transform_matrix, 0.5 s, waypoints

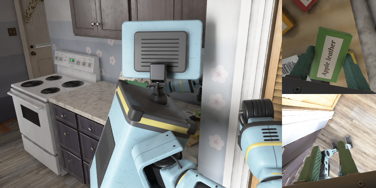R 324 -278 277, 21 21 -96, -17 -96 -24, 29. L 506 417 123, 2 -1 -100, -9 -100 0, 49. Base. Camera -158 -854 765, 19 92 -35, 98 -22 -3
right matrix: 0.962 -0.169 0.214 0.324 -0.213 -0.955 0.206 -0.278 0.170 -0.243 -0.955 0.277; gripper: 0.029
left matrix: 0.996 -0.085 0.022 0.506 -0.085 -0.996 -0.006 0.417 0.023 0.004 -1.000 0.123; gripper: 0.049
base: 0.000 0.000 0.000

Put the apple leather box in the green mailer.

right matrix: 0.962 -0.170 0.213 0.323 -0.214 -0.955 0.205 -0.278 0.168 -0.242 -0.955 0.277
left matrix: 0.966 0.258 0.012 0.307 0.258 -0.966 -0.009 0.461 0.009 0.011 -1.000 0.127; gripper: 0.039
